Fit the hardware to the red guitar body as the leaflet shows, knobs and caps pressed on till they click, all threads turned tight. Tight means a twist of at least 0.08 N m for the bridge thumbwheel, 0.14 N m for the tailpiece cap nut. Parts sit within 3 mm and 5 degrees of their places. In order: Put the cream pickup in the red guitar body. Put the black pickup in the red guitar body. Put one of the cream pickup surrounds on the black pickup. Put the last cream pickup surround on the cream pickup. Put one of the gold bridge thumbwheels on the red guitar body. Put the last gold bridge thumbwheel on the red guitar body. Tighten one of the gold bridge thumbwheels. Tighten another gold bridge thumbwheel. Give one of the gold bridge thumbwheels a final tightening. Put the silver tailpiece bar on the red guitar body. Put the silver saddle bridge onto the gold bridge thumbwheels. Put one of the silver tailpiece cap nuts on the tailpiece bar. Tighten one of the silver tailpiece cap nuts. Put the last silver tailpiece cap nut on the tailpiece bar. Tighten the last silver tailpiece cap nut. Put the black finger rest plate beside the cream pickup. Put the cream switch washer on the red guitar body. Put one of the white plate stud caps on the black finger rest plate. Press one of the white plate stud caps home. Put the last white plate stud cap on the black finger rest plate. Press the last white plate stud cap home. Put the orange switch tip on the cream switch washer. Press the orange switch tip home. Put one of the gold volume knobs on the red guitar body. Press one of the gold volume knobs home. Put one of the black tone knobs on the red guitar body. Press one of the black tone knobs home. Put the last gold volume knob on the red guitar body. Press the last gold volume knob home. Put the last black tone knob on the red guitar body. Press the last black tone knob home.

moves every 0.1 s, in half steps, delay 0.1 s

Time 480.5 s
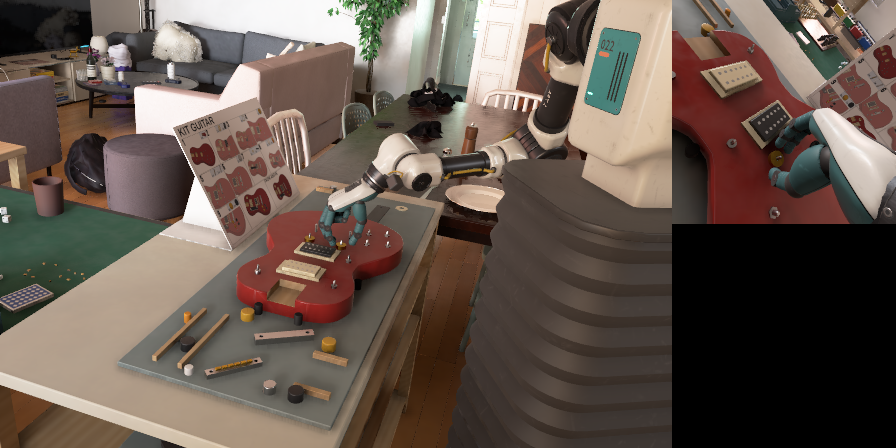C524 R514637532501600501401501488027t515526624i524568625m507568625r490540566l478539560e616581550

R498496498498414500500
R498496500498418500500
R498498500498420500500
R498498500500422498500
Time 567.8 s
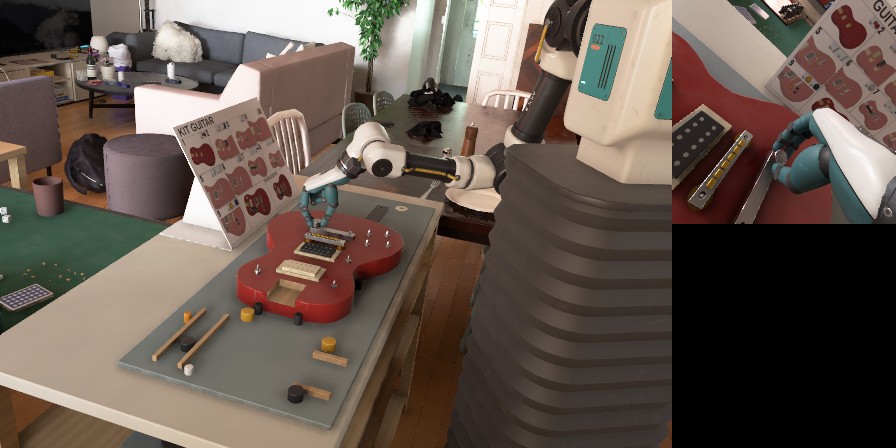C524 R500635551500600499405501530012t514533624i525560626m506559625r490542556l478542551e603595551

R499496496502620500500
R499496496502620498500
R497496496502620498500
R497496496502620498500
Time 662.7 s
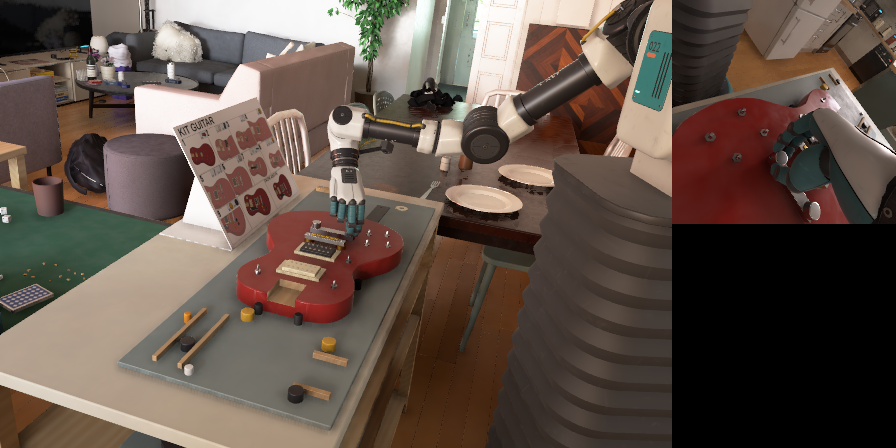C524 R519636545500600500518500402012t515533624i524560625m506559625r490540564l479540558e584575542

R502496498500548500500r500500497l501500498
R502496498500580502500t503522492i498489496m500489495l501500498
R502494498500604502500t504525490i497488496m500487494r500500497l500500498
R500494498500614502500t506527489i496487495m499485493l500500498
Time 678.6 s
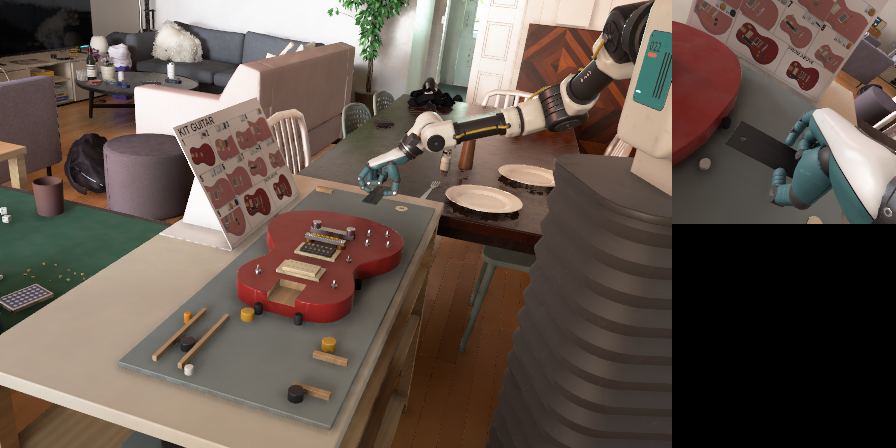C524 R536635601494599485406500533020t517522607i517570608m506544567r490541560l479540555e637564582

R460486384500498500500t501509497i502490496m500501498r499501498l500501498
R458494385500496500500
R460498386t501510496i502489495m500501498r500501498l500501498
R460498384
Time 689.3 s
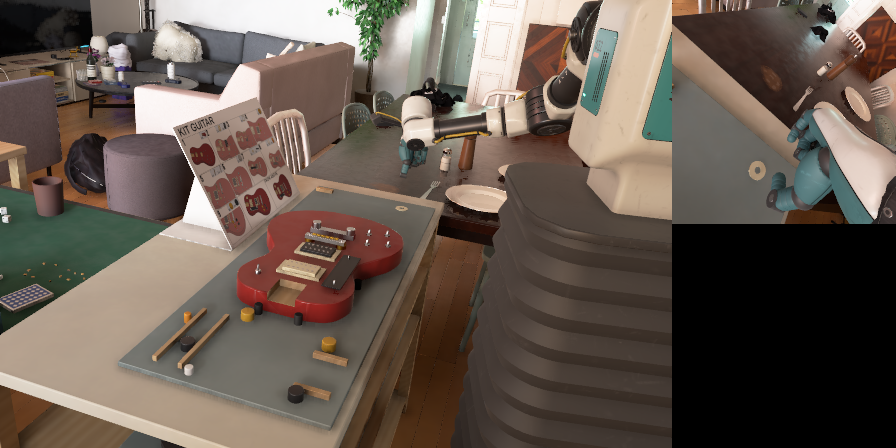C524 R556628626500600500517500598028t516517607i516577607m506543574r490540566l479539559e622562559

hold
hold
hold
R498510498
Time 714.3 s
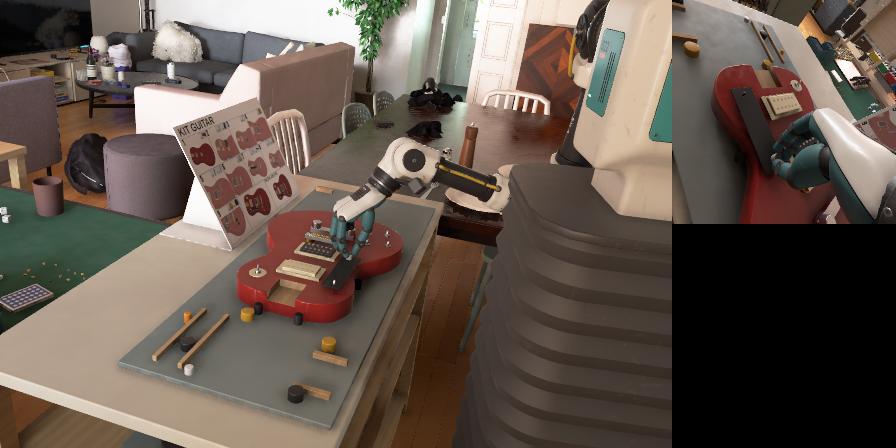C524 R518635516500600500406500465006t515538624i524560625m506557625r490542559l478540554e617597510

R500486498i500504500m500509500r500498503l500500502
R498480502t500495501m500505500r500499505l500500503
R493470511500502500500m500501500l500500502
R486468532500506500500r500500502l500500502
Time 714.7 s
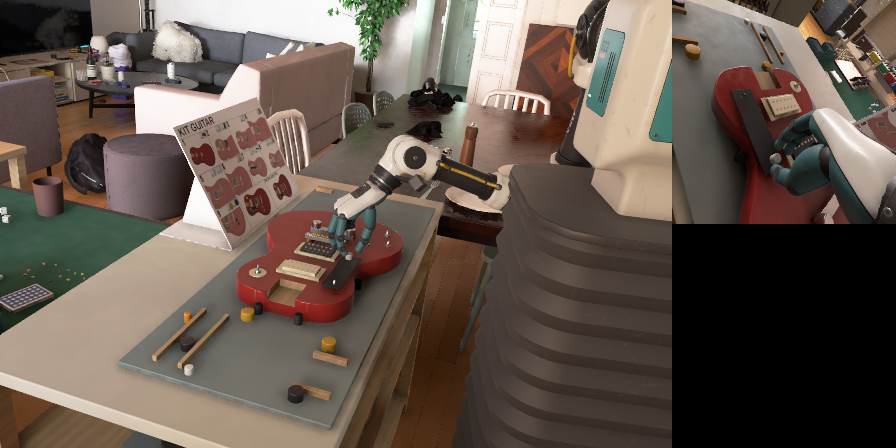C524 R519633516500600500406500465021t515530624i524565625m506566625r490540563l478540556e617597511

R476474560500510500500t500499500r500500502
R467484583500514500500
R461488598500518500500l501499502
R460494603500518500500
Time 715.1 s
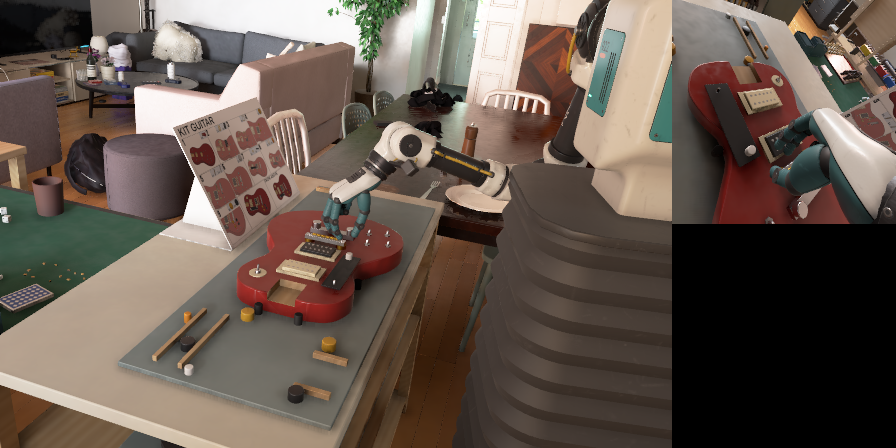C524 R515629527500600499404500471022t515528624i524565625m506566625r490540566l478540558e614593522

R460496603500518500500
R461496596502518502500
R464494590502516502500
R472496573502512500500
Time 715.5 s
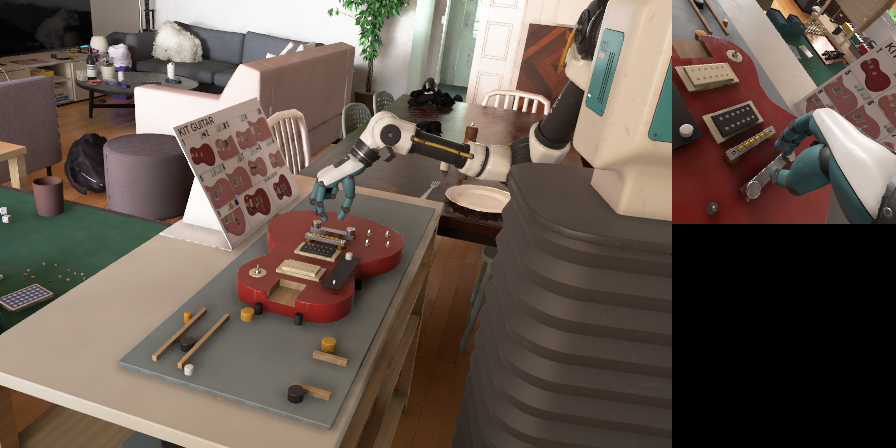C524 R507628547501600499401500483022t515528624i524565625m506566625r490540566l479539560e607586534

R481496551500510500500
R490498530
hold
hold
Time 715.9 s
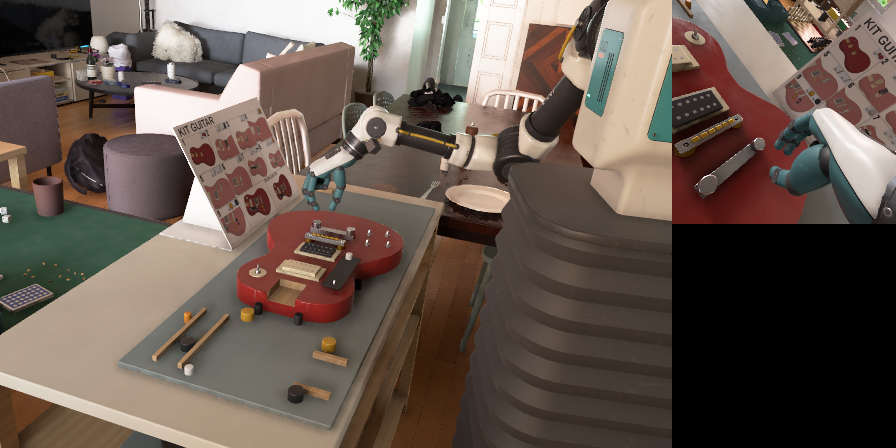C524 R502628559501600499400501490022t515528624i524565625m506566625r490540566l479539560e602583538

hold
R500496498
hold
B500500502
B500500509
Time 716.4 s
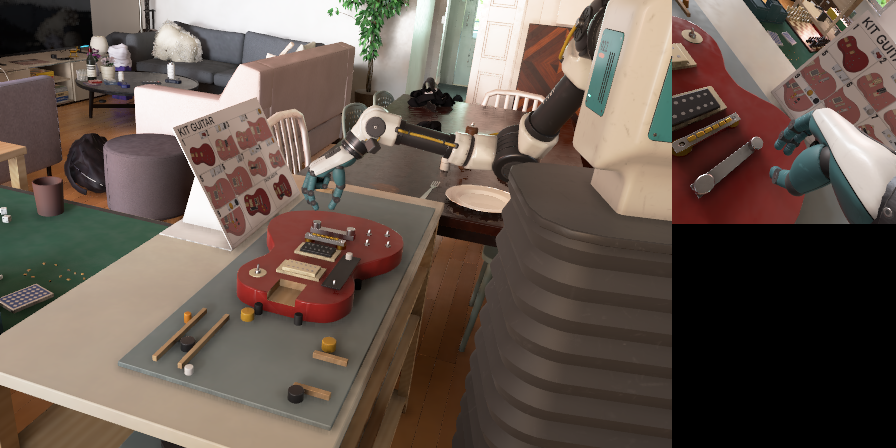C524 R502628559500600499400500490022t515528624i524565625m506566625r490540566l479539560e602583538

B500500520
B500500531
B499500540
B499500549
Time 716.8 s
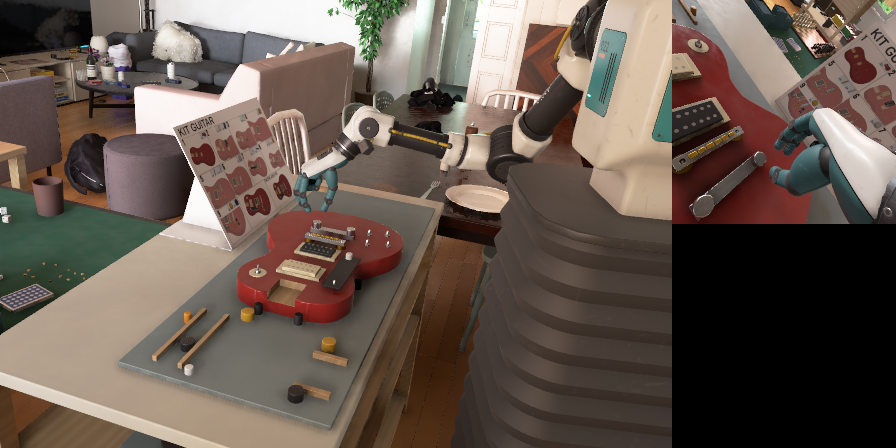C524 R496628554500600499401500485022t515528624i524565625m506566625r490540566l479539560e597583538

B500500557
B500500564
B500500571
B499500576
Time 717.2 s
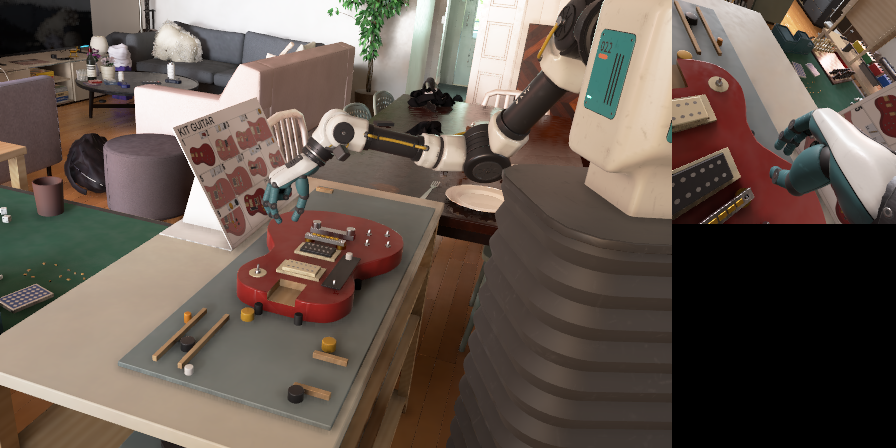C524 R480628533501600499405500469022t515528624i524565625m506566625r490540566l479539560e582583534

B499500579
B499500579
B500500581
B500500580
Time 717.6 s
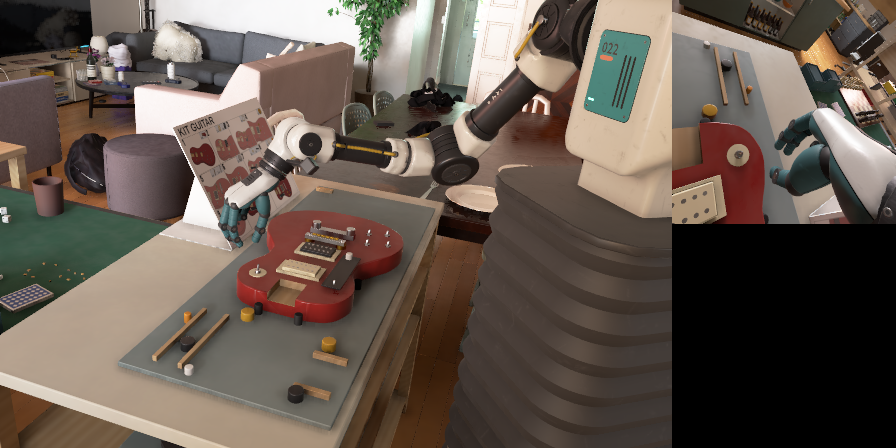C524 R464628500501600500415500448022t515528624i524565625m506566625r490540566l479539560e562583525

B500500579
B499500574
B499500568
R504496499 B500500562
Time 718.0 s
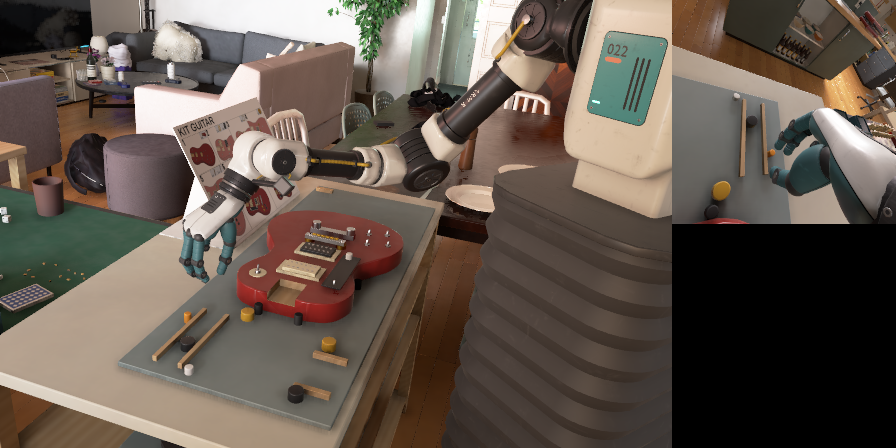C524 R455628465501600500429501429022t515528624i524565625m506566625r490540566l479539560e545583511

B500500554
B500500547
B499500537
B500500527
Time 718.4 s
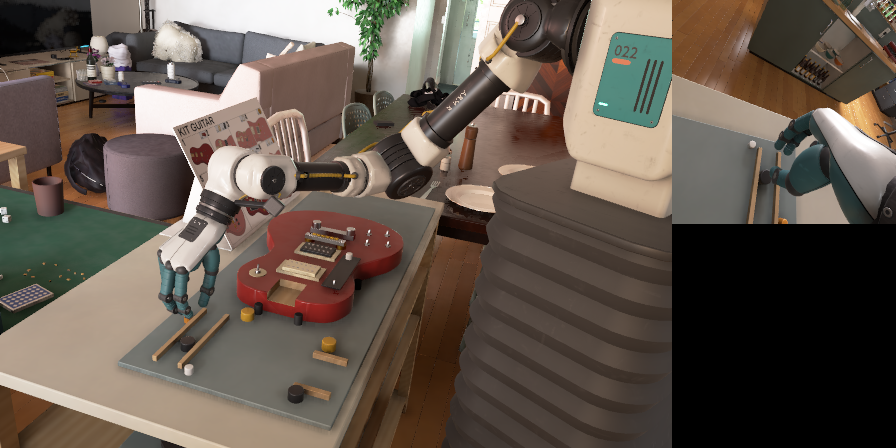C524 R455628438501600500442500418022t515528624i524565625m506566625r490540566l479539560e536583499

B500500516
hold
hold
R502498500t500501500m500499500 B500500500
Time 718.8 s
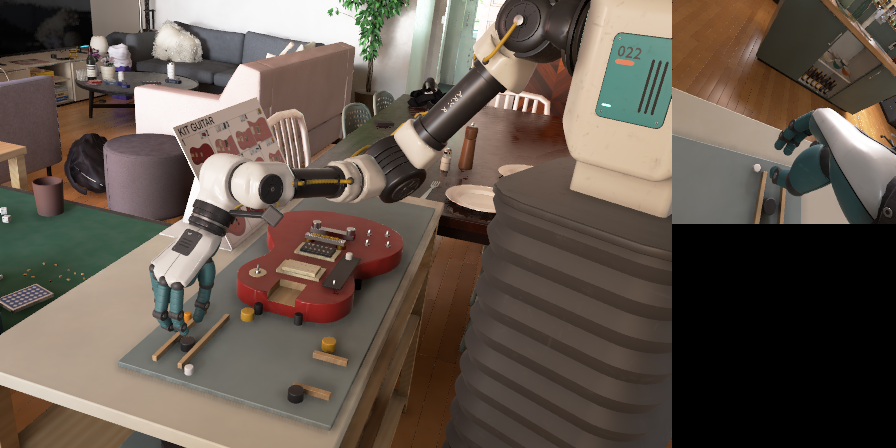C524 R455628429501600500447500415022t515528624i524565625m506566625r490540566l479539560e533583495

R502510500
R502524502500500502500
R503546504
R503562504500502502500
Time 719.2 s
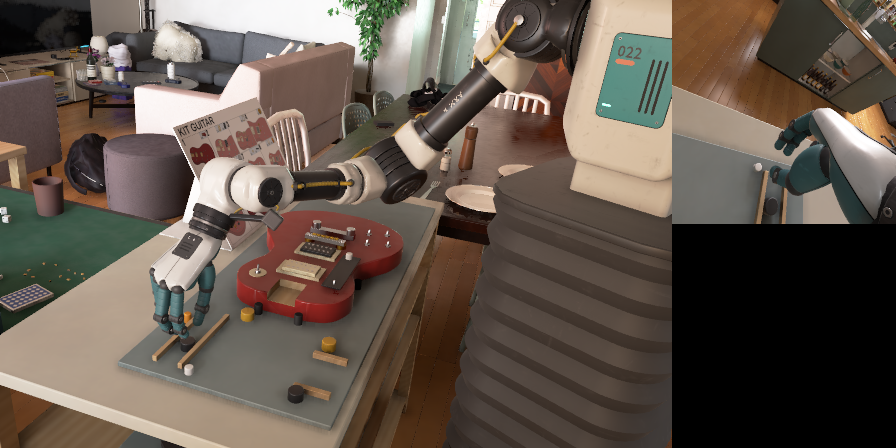C524 R455631430501600500447500415021t515529624i524565625m506565625r490540566l479539560e533584494

R504570501
R502568500
R502552500
R502534500
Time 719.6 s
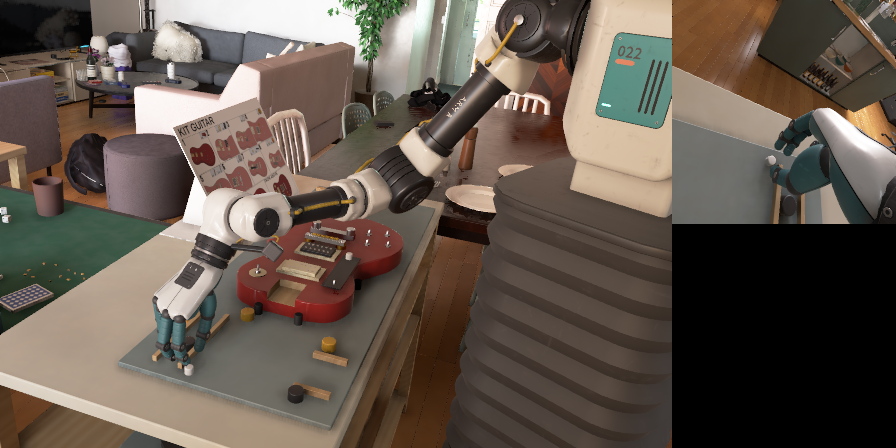C524 R455644430500600500446500416021t515529624i524565625m506565625r490540566l479539560e536586490

R502516500
hold
hold
hold
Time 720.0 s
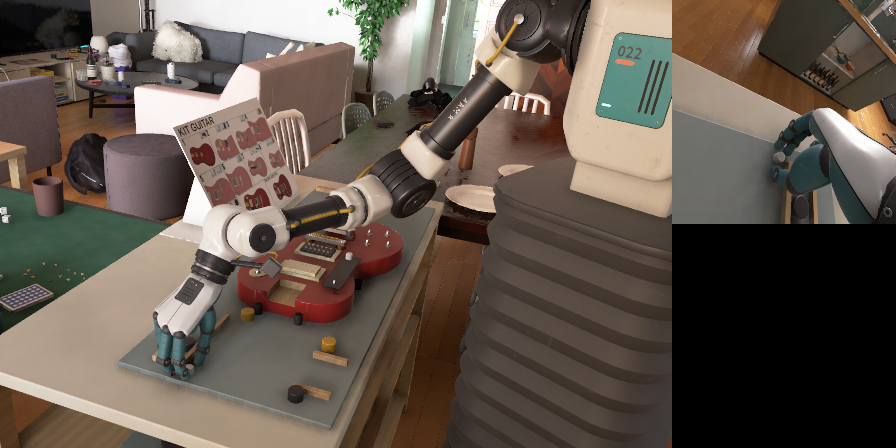C524 R455649430500600500446500416021t515529624i524565625m506565625r490540566l479539560e537587488

Rt500505500i500495500m500495500
hold
Rt500505500i500495500m500495500
Rt500505500i500495500m500495500
Rt500505500i500495500m500495500
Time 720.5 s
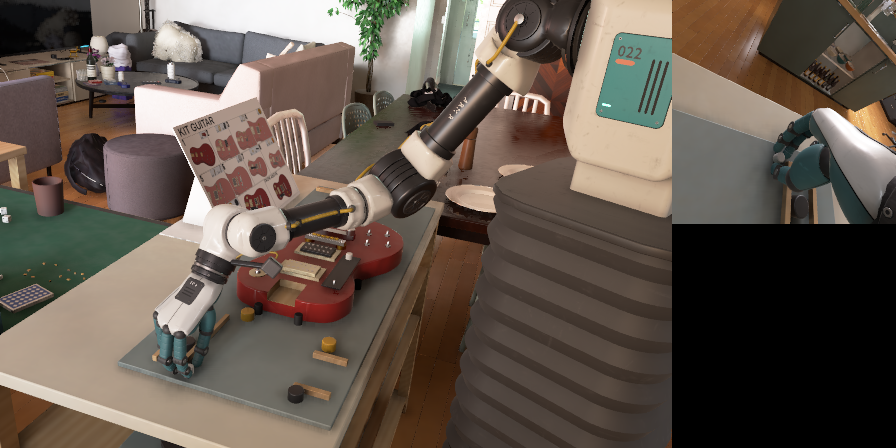C524 R455649430500600500446500416012t515533625i524560625m506560625r490540566l479539560e537587488

Rt500506500i500494500m500495500
Rt500504498i500499499m500499499
Rt501508497i499497498m500498498r500500498l500500498
R502498500t501511496i499496498m500497498r500500497
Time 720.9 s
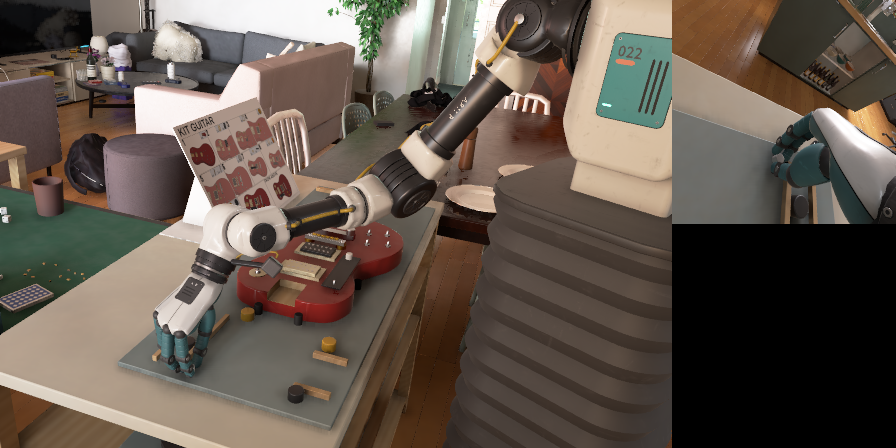C524 R455649430500600500446500416007t515534625i524556626m506556626r490540566l479539560e537587488

Rt501510497m500496498l501500497
R502490500r500500497
R502478500t501508498r500500497l501500497
R504460501r500500497
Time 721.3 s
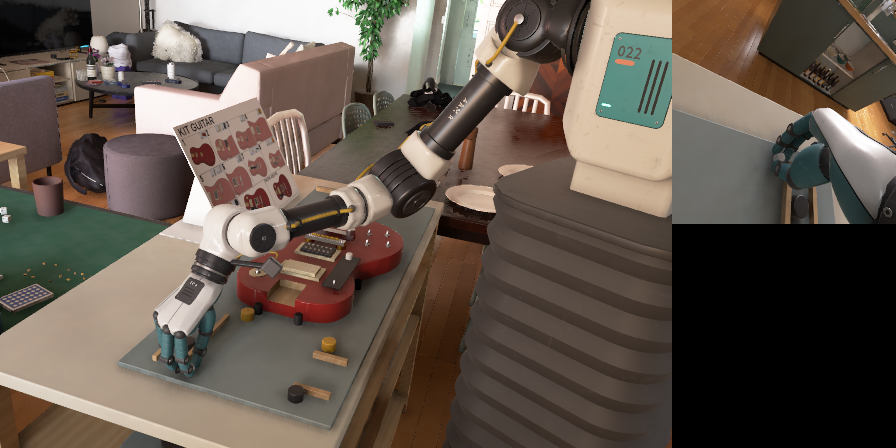C524 R455649430500600500446500416005t515536624i524557625m506557625r490540563l479539557e537587488

R506438503500502500500
R514422512500512500500r500500497l500500498
R528414528500526500500
R547428548500544500500
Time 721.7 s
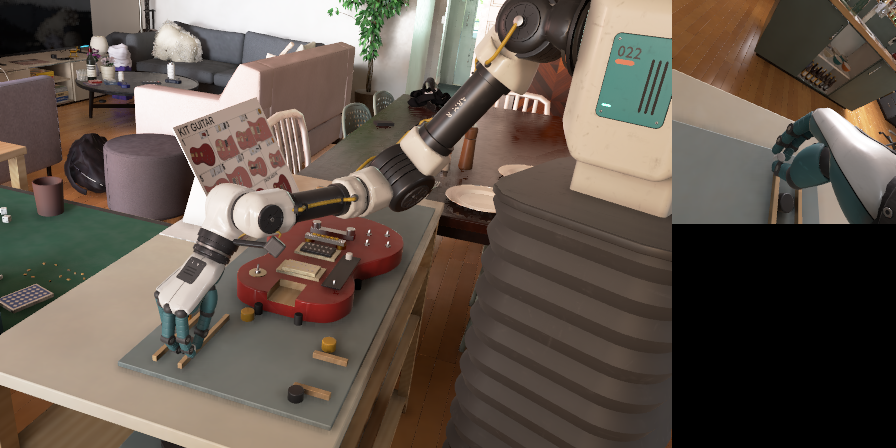C524 R456638431499600500444500417005t515536624i524557625m506557625r491540560l479539554e537586494

R563450562500558500500r499501498l500501498
R574474570500566498500
R577488574500570498500
R575496574500570500500r500502499l500501499
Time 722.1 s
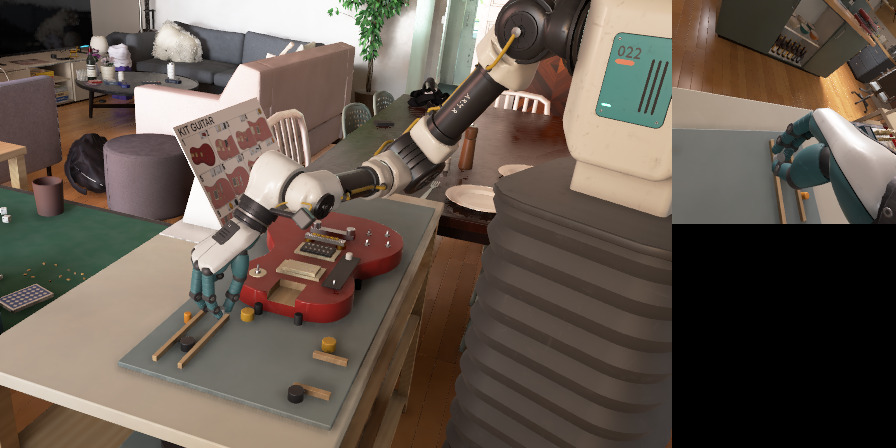C524 R467628443500600500418500442005t515536624i524557625m506557625r490540557l479540552e545583512

R573500575500570500500
R573500575502572500500
R575500576502572500500
R575500576502572500500
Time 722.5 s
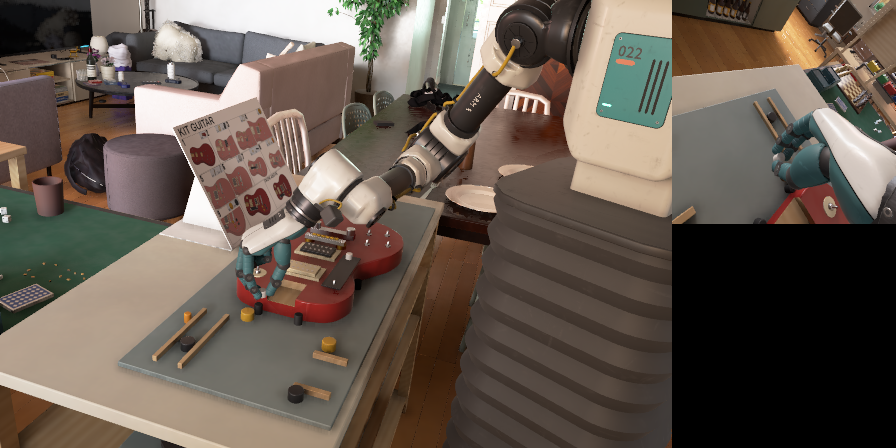C524 R482628457500600499401499486005t515536624i524557625m506557625r490542556l478541551e559581523

R575502576502570498500
R573502575502570498500
R573502575502572500500
R571506571502568500500
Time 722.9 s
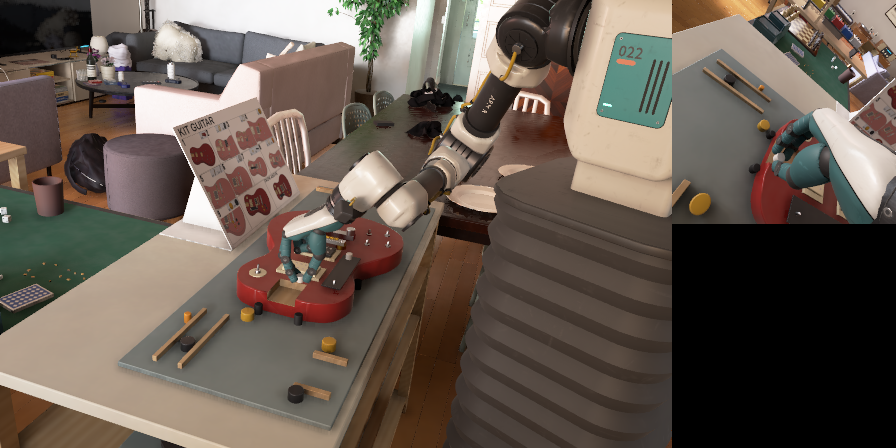C524 R497628473500600499406500534005t515536624i524557625m506557625r490542556l478541551e572581527

R565512564502562498500
R549518550502548498500
R530524530502530498500
R516522514502516498500
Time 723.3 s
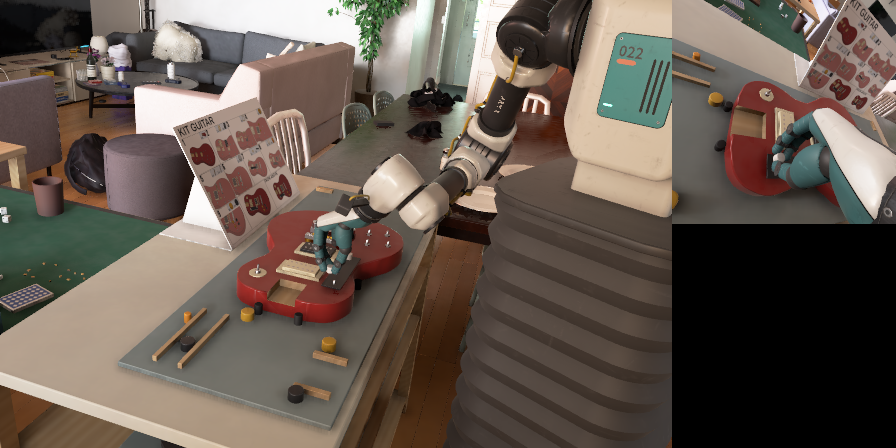C524 R509630485499600499428500569005t515536624i524557625m506557625r490542556l478541551e581580529

hold
R502502498
Rt502508497i498495498r500501499
hold
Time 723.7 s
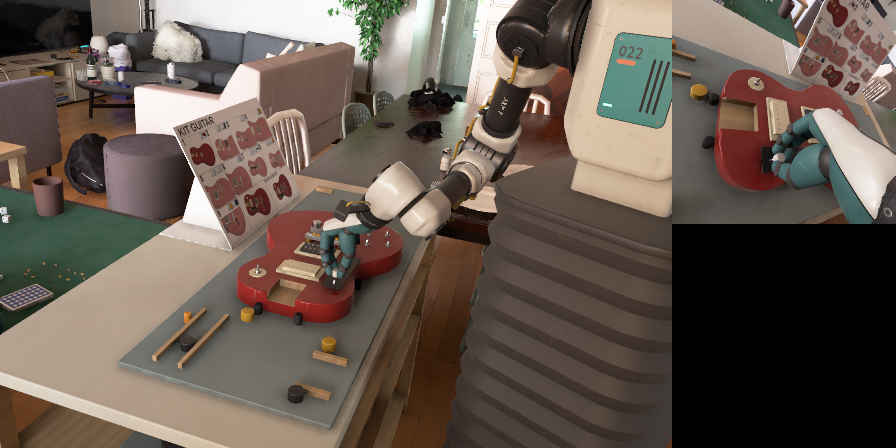C524 R511633487500600500433500574005t515536624i524557625m506557625r490542556l478541551e583580528

hold
hold
R499498496
hold
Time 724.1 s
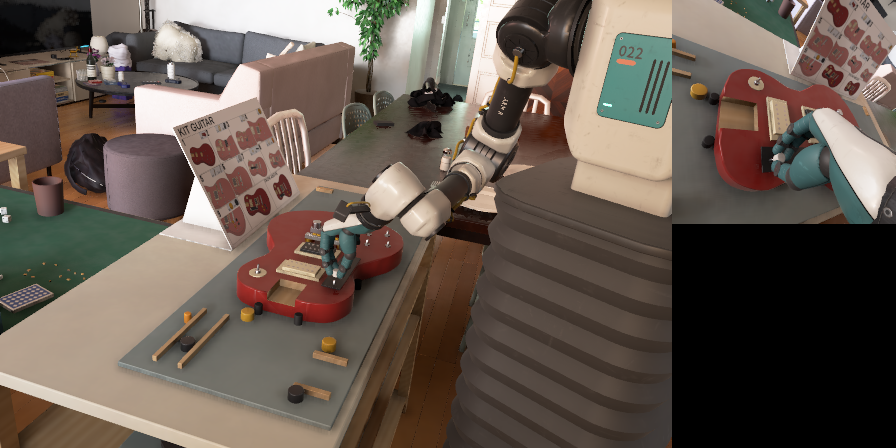C524 R511633487500600500433500574005t516536624i523557625m506556625r490543556l478541551e583580528

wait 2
R499498496
R499500494
R497506494
R499510496
R500512498t500508498
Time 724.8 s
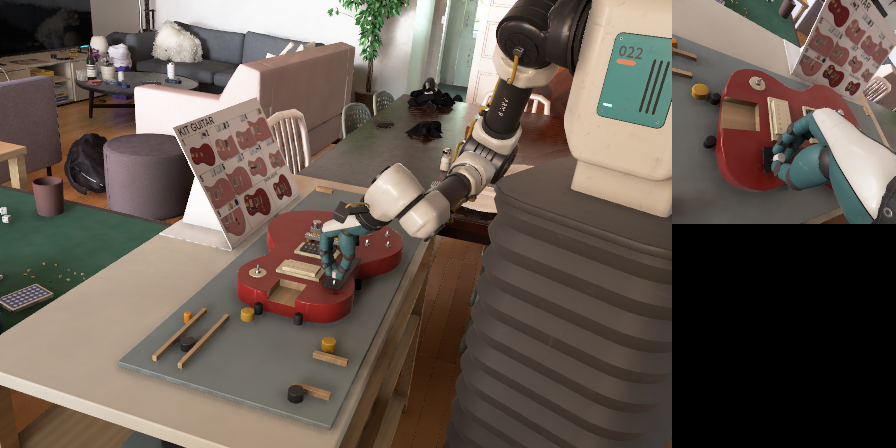C524 R511633487500600500433500574005t516536624i523557625m506556625r490543556l478541551e583581527

R502512498
R499508496
hold
hold
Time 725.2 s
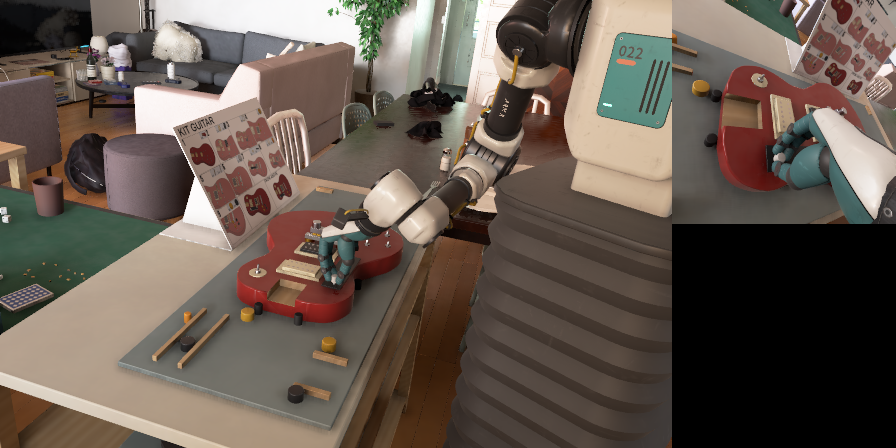C524 R511636487500600500433500574005t515536624i523557625m506556625r490543556l478541551e584582526

hold
Rt501504499i500497499m500498499
R502498498500498500500t500499500i500499500m500499500
R502496498t500498500i500502500m500502500
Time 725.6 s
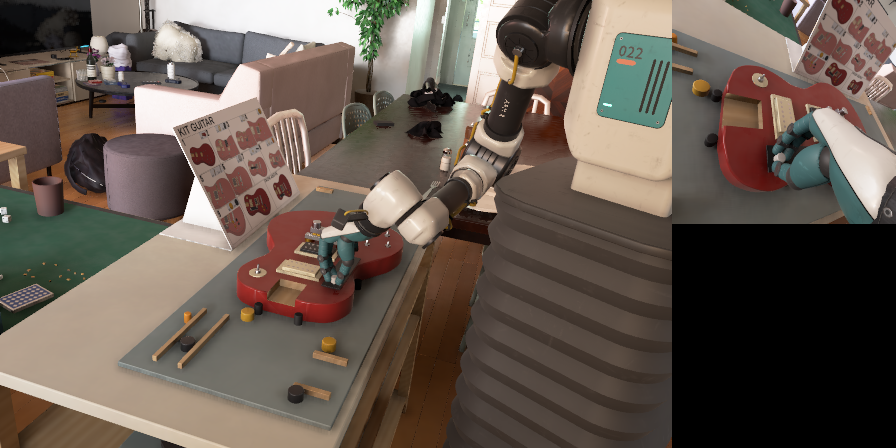C524 R511636487500600500433500574006t515536624i524557625m506557625r490543556l478541551e584582525

R502494498t500496500i500504500m500504500
R499488496t500493500i500508500m500508500r500499502l500499501
R500484498t500495500m500507500r500498506l500498505
R494476503r500499504
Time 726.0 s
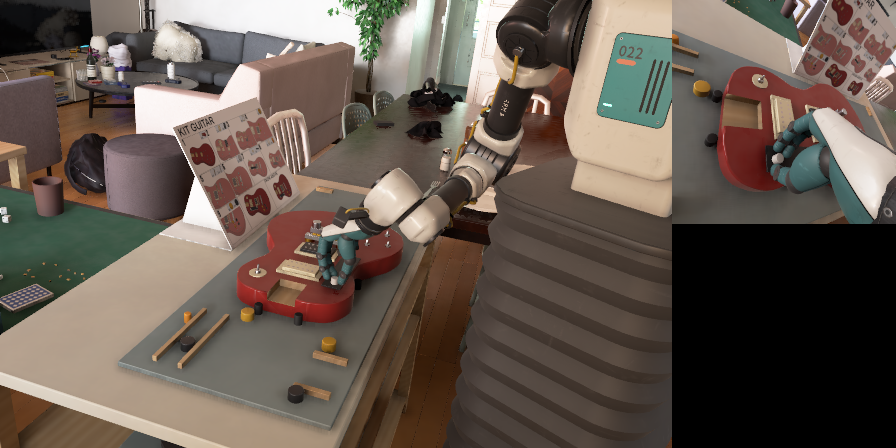C524 R511635487500600500432500573018t514530624i524563625m506563625r490542557l478541551e584581526

R489474510i500501500r500497504
R484486516r500498504l501500502
R483504521502502500500
R488516514l500500502
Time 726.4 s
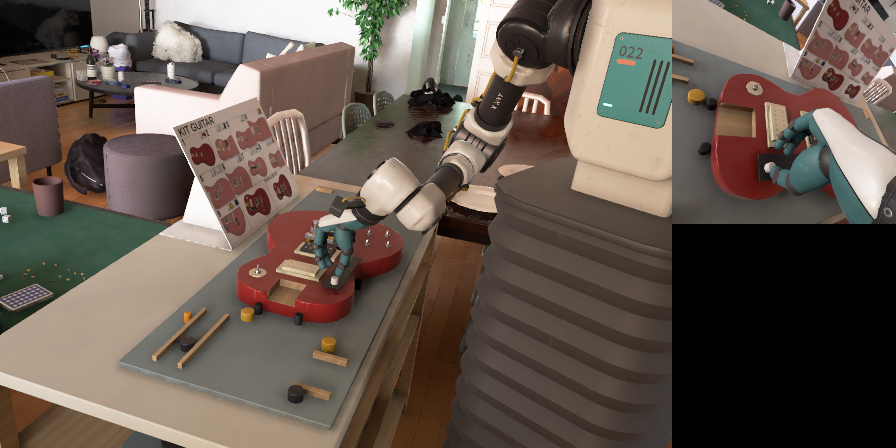C524 R508632490500600500432500573022t514529624i524565625m506566625r490539563l479539556e578577532

R494518503r500500502l500500502
R499518496t501500500r500501501
R502522498r500501501l500500502
R500522500r500501501
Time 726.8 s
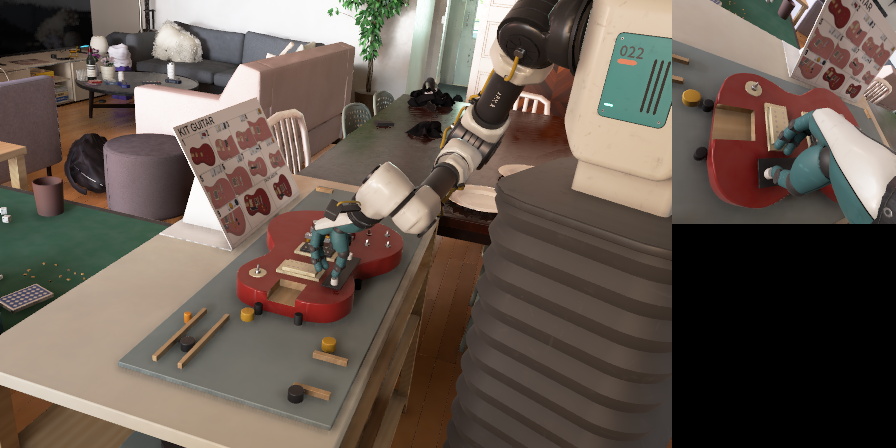C524 R507634491500600500432500574021t513530624i524565625m506566625r490540565l479539558e576576533

R498522502t503497501
Rt503496502
Rt504496502
Rt505496502
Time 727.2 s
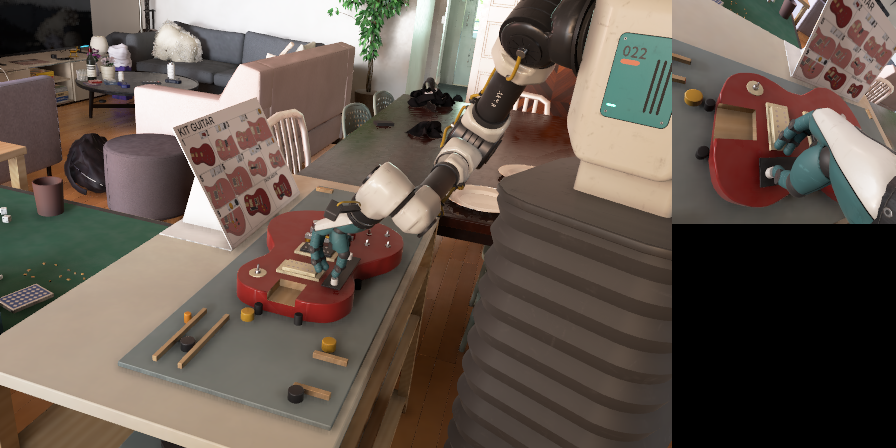C524 R507634490500600499432501574020t512530623i524565625m506566625r490540566l478539560e576576533

R501516504t506495502
R503504504
R506494497t506495503
R510484488t506495502
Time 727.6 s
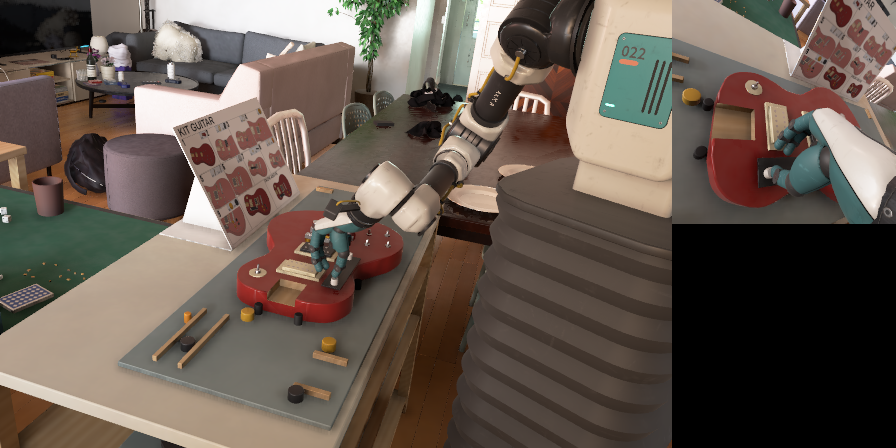C524 R507634491501600500432501574022t515529624i524565625m506566625r490540566l478539560e575575534

R517486477
R522498473t498501499
R519514477500500502500t496503499
R510522486t496503499
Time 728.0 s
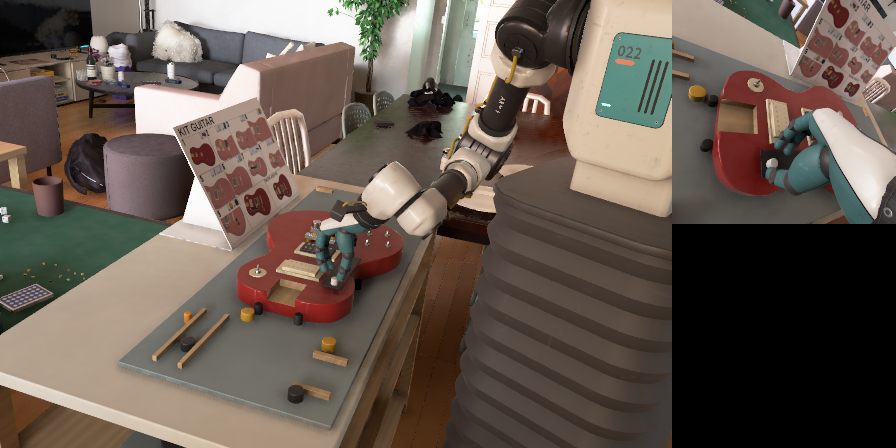C524 R510633488500600500433500574025t518526625i524565625m506566625r490540566l478539560e581580529

R503520495
R500512498
hold
R500498498
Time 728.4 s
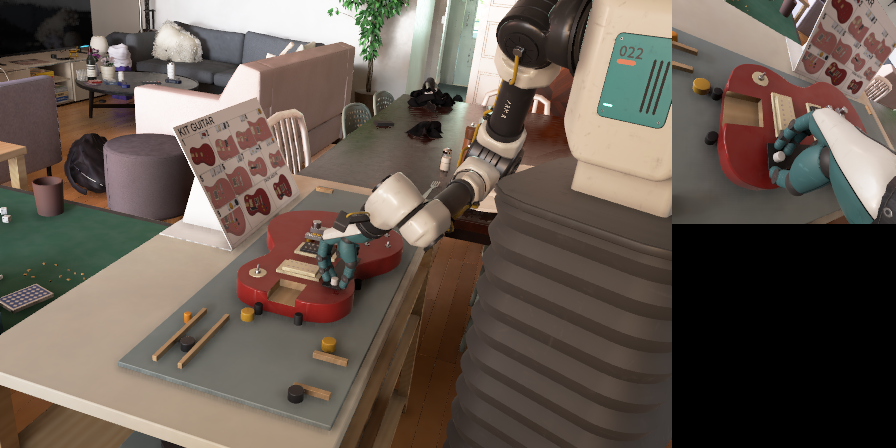C524 R511637487500600500433500574023t515528625i524565625m506566625r490540566l478539560e585582525

hold
hold
Rt500505500i500495500m500496500
hold
Rt500505500i500495500m500496500
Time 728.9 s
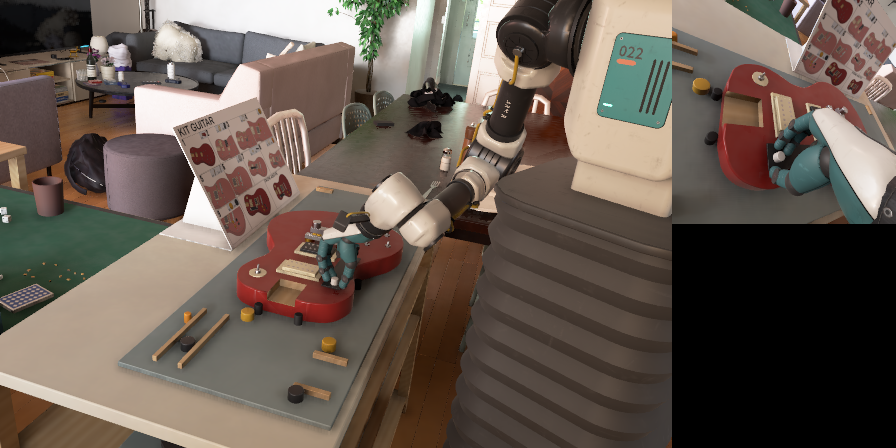C524 R511637487500600500433500574020t515529625i524564626m506565625r490540566l478539560e585582525

Rt500505500i500494500m500496500
Rt500505500i500496500m500496500
Rt500503500i500500499m500495500
Rt500502499i499497499m500499500
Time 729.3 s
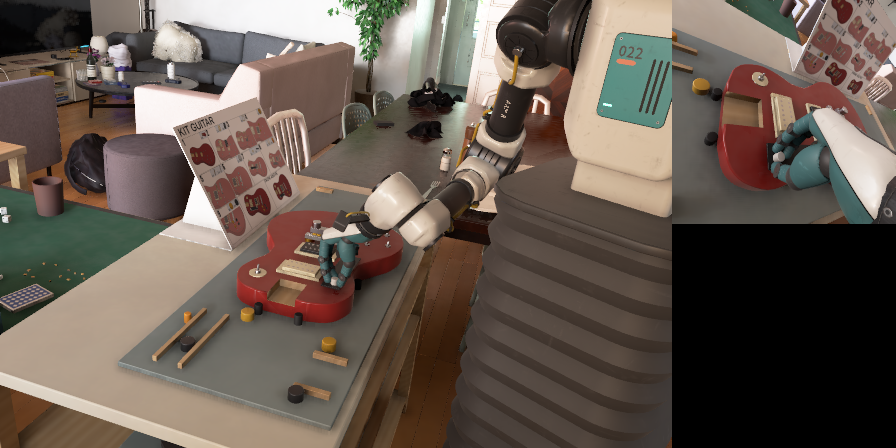C524 R511637487500600500433500574009t515535625i524559626m506560625r490540566l478539560e585582525

Rt500504498i499495499m500499499r500500498l501500498
Rt500503499r500500497
R499494496l501500497
R499492496r500500497
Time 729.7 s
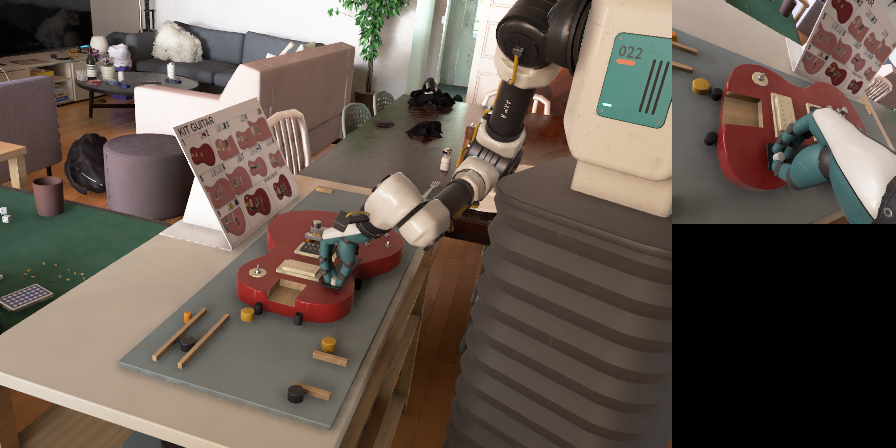C524 R511637487500600500433500574007t515537624i524559626m506559625r490540564l479539558e585582525

R499490496t500503499l500501498
R501490496t500504499m500498499
Rr499501498l500501498
hold
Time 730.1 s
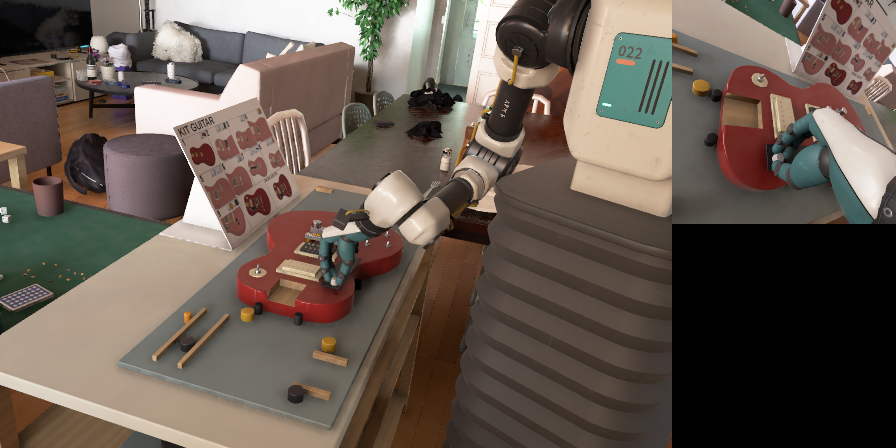C524 R511636487500600500433500574007t515537624i524558626m506559625r491540561l479540556e585582525

hold
Rr500501499
Rt500501500i500498500m500499500
R500496498500498498500t500499500i500501500m500501500r500500501
R500494498t500497500i500503500m500503500r500499501
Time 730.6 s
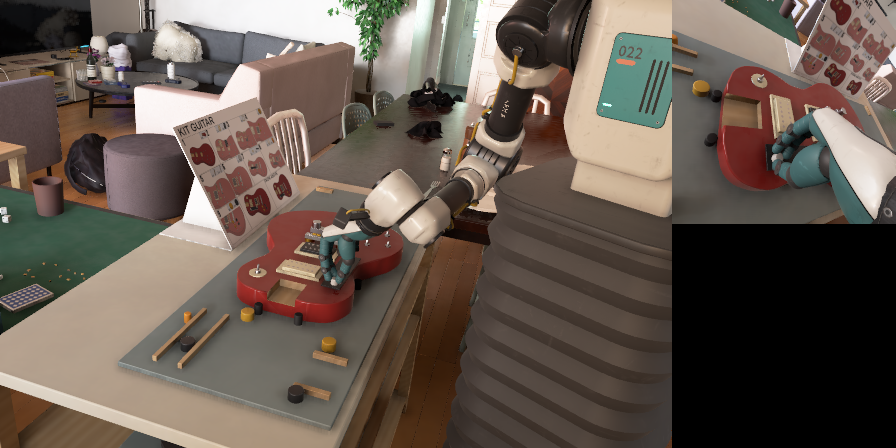C524 R511635487500600500433500574006t515538624i525558626m506559625r490542560l479541554e585582525

R500490498t500495500i500505500m500505500
R501488496t500492500i500508499m500505500r500500502l500500502
R501482496i499505499r500500502l500498503
R502478498r500500503
